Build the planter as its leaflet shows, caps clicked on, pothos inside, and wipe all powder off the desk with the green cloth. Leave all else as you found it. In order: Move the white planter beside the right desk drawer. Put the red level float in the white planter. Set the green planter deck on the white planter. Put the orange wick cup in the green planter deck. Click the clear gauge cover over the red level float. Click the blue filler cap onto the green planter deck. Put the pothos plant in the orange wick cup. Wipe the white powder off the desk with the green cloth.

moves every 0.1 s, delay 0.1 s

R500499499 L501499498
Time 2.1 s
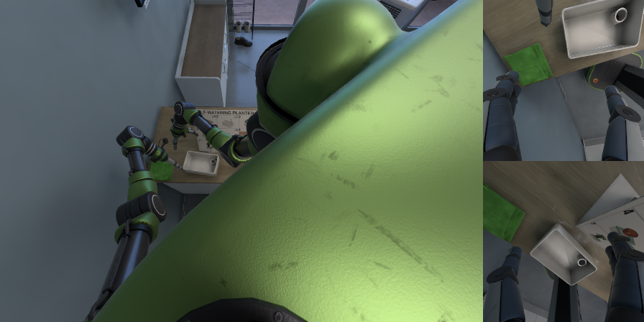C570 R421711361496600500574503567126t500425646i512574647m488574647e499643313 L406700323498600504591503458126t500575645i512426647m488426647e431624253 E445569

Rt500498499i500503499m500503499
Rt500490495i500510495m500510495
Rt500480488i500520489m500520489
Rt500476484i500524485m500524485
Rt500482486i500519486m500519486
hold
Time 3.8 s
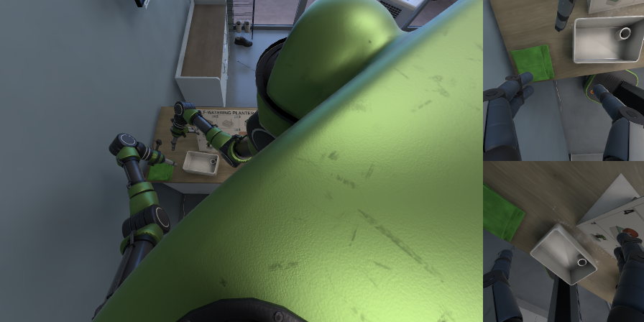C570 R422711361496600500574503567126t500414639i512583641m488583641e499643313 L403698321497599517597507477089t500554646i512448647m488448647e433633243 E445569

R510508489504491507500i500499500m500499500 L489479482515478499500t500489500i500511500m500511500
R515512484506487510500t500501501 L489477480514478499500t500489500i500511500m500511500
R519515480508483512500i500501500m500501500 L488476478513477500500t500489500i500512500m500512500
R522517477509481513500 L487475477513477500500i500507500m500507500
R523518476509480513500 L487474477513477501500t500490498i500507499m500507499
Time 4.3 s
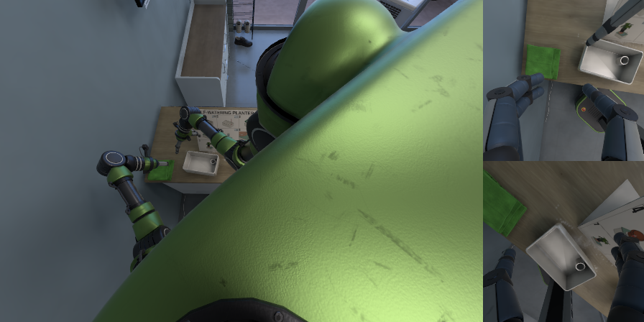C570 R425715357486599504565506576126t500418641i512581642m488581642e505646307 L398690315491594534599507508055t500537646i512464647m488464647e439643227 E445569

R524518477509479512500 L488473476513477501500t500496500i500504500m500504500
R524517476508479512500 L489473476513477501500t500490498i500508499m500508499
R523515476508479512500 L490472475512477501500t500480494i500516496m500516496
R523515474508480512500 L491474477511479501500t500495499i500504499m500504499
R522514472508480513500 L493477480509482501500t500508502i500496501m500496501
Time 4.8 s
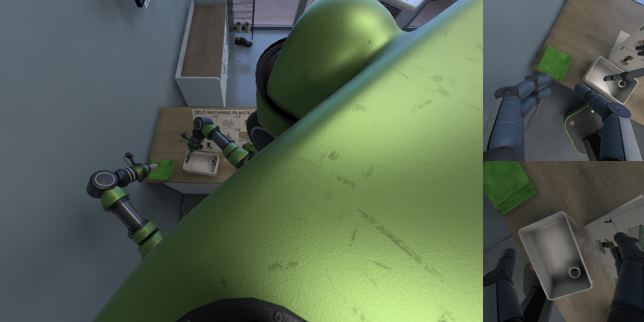C570 R433722349468594509540505592126t500418642i512581643m488581643e516650297 L393679307477587544592504540028t500521643i512476645m488476645e447649213 E445569

R519517473507482512500 L495483484507487501500
R515520477505485510500 L497488489505491501500
R510521484504490507500 L498493493
R506520490502494504500 L499496497502497500500
R503514496
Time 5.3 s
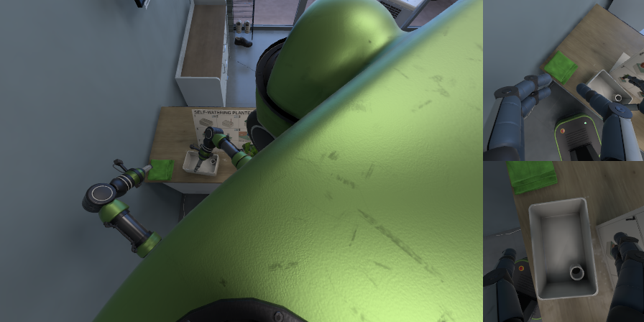C570 R440728340452587508517501598126t500418642i512581643m488581643e522652290 L390672301468582547583500556039t500529645i512473646m488473646e452650207 E445569

Li500499500m500499500
R501503499
hold
hold
hold
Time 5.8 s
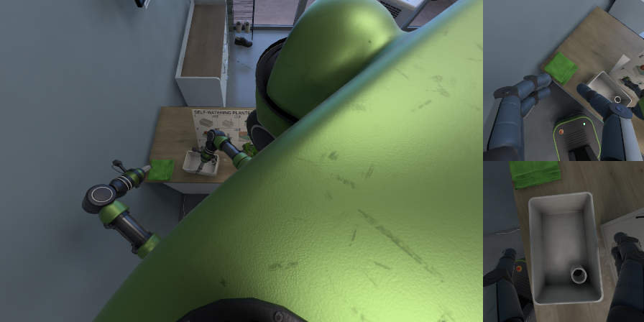C570 R440732338450586507515500599126t500418642i512581643m488581643e523651290 L390672301468582547582500557040t500529645i512472646m488472646e452651206 E445569

hold
hold
hold
L501499498
R501498499
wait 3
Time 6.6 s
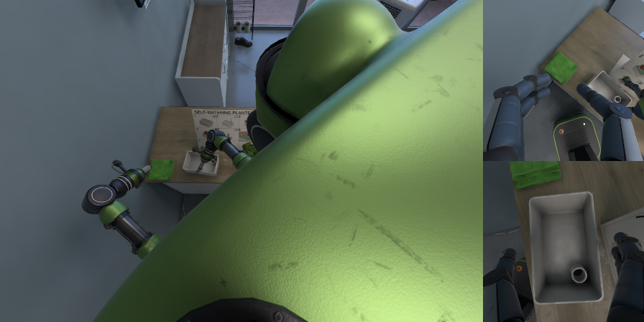C570 R441732338450586508515500599126t500418642i512581643m488581643e523652290 L390672301468582547582500557040t500529645i512472646m488472646e452651206 E445569

R500501499
R500508500
R500516500
R501522500500500499500
R501525499
R501522499
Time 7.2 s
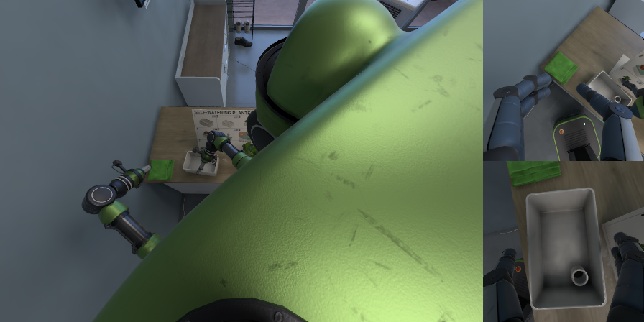C570 R440736338450586507515500599126t500418642i512581643m488581643e521651292 L390672301468582547582500557040t500529645i512472646m488472646e452651206 E445569

R501517499
R501510499
R501505499
hold
hold
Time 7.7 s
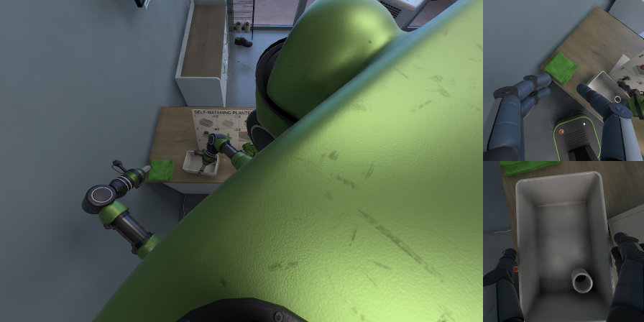C570 R441742338451587507515500599126t500418642i512581643m488581643e519651294 L390672301468582547582500557040t500529645i512472646m488472646e452651206 E445569

hold
Rt500505503i500495503m500495503
Rt500506503
Rt500506503i500494503m500494503
Rt500501500i500494502m500499500
Ri500494501
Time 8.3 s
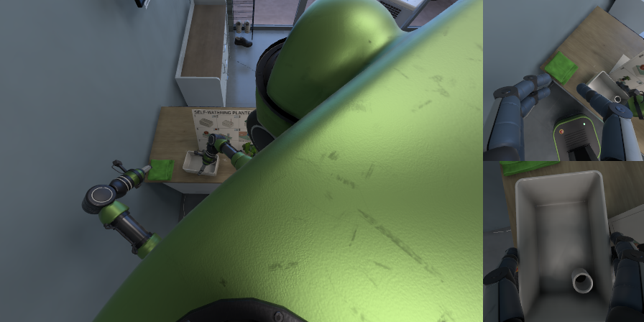C570 R441743338451587507515500599126t500421643i512576645m488578645e519651294 L390672301468582547582500557040t500529645i512472646m488472646e452651206 E445569

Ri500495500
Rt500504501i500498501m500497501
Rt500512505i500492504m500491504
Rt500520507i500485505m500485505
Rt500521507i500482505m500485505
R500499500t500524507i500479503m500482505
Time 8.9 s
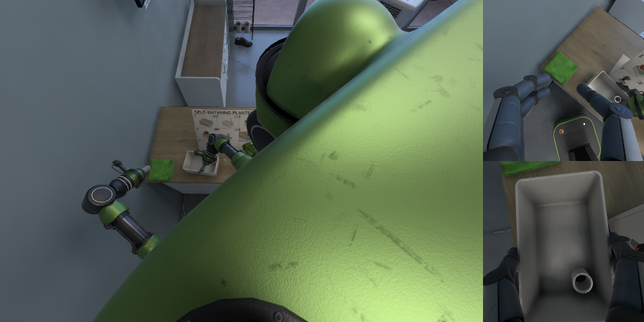C570 R441743338451587507515500599126t500424644i512572647m488575646e519651294 L390672301468582547582500557040t500529645i512472646m488472646e452651206 E445569

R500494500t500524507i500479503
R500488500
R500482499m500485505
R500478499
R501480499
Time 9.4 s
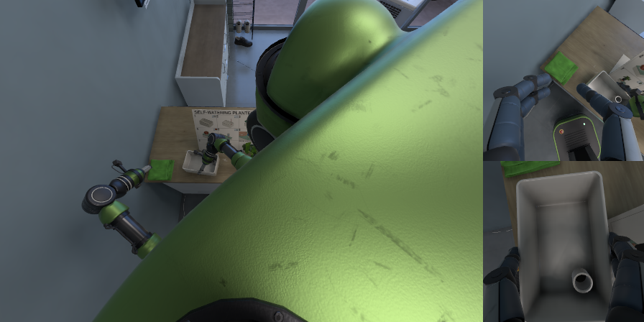C570 R441741338451587507515500599126t500425645i512570646m488572646e520651293 L390672301468582547582500557040t500529645i512472646m488472646e453651205 E445569

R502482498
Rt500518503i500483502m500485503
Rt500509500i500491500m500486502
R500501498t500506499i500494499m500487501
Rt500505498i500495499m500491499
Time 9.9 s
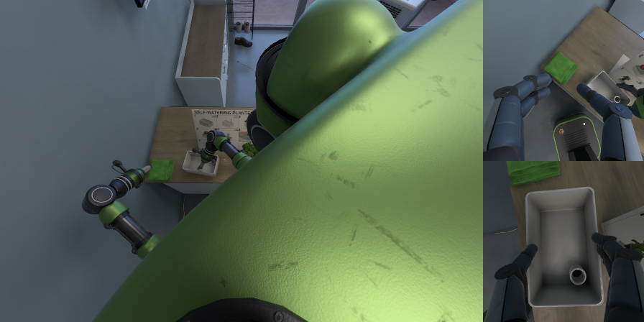C570 R440735338451587507515500599086t500450651i512550650m488557650e521651291 L390672301468582547582500557040t500529645i512472646m488472646e452651206 E445569

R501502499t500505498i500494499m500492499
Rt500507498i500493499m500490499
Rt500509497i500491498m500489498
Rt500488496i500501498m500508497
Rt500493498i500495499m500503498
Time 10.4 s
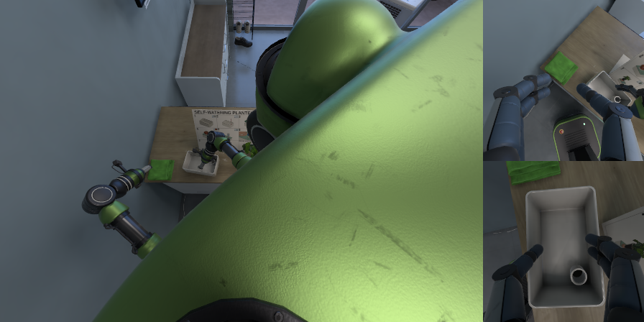C570 R441735338451587508515500599067t500459648i512541648m488546649e522651291 L390672301468582547582500557040t500529645i512472646m488472646e452651206 E445569

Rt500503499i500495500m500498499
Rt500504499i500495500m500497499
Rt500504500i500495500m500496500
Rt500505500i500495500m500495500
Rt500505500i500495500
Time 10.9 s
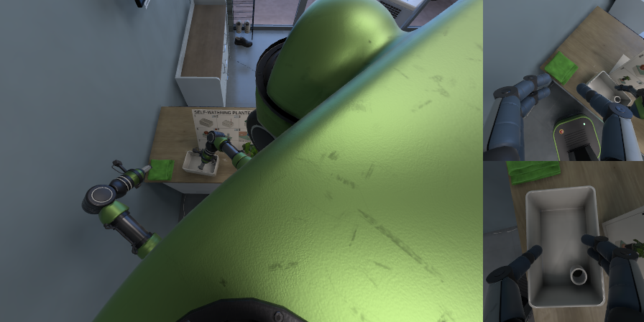C570 R441735338451587507515500599064t500458646i512534647m488545647e522651291 L390672301468582547582500557040t500529645i512472646m488472646e452651206 E445569

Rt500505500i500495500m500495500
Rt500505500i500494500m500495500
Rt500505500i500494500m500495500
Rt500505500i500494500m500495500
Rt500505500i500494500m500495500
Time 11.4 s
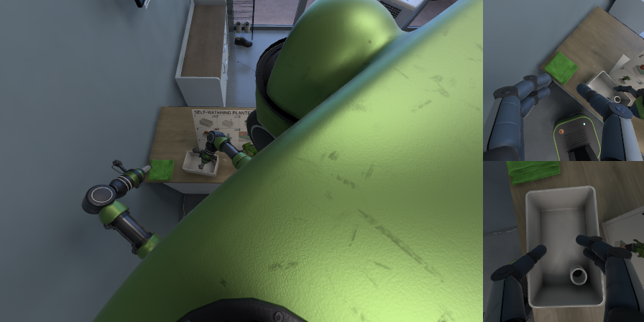C570 R441735338451587507515500599051t500465646i512527647m488538647e522651291 L390672301468582547582500557040t500529645i512472646m488472646e452651206 E445569

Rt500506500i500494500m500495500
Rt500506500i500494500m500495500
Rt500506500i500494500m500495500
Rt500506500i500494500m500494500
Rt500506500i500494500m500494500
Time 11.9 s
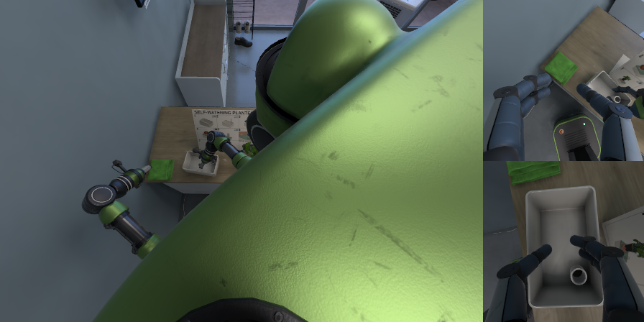C570 R441735338451587507515500599033t500474646i512517647m488530647e522651291 L390672301468582547582500557040t500529645i512472646m488472646e452651206 E445569

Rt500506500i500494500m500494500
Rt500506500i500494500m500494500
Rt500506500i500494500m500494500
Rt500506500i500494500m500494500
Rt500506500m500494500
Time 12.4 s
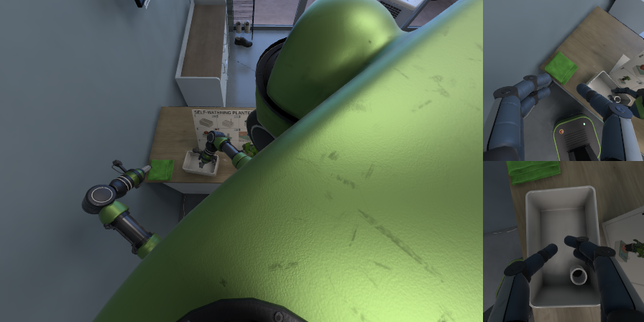C570 R441735338451587507515500599017t500482646i512510647m488522647e522651291 L390672301468582547582500557040t500529645i512472646m488472646e452651206 E445569

Rt500506500m500494500
Rt500503500i500501500m500494500
R500497499500501500500t500490500i500515500m500504500
R499492498500502501500t500480500i500522500m500514500
R499491498t500474500i500527500m500522500
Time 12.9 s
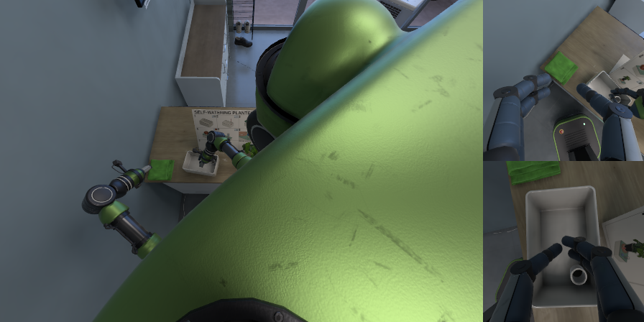C570 R441735338451587507515500599003t500490646i512506647m488514647e522651291 L390672301468582547582500557040t500529645i512472646m488472646e452651206 E445569

Rt500473499i500529499m500526499
Rt500473499i500529499m500528499
Rt500473499i500529499m500528499
Rt500476500i500524500m500523500
Rt500476498i500528497m500527497
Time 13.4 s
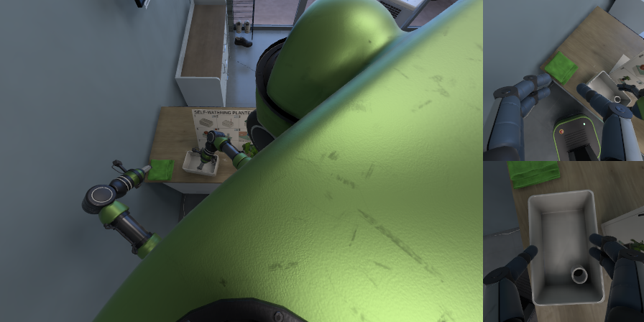C570 R440733338451587508517500599088t500447646i512551647m488552647e523652290 L390672301468582547582500557040t500529645i512472646m488472646e452651206 E445569

Rt500482497
Rt500488497i500512497m500512497
hold
Rt500498499
R500501499
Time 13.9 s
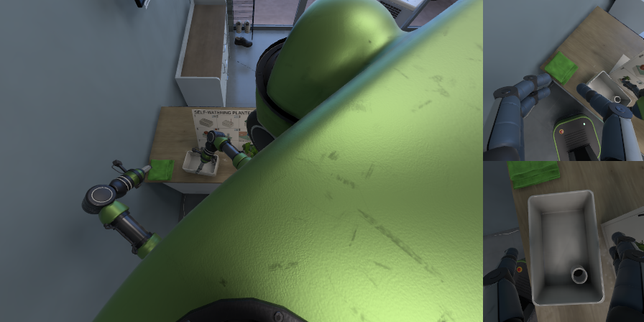C570 R440733338450586508517500599126t500419643i512579644m488579644e523652290 L390672301468582547582500557040t500529645i512472646m488472646e452651206 E445569

R500508499
R500516499
R500523500500501500500
R501525500
R501522499
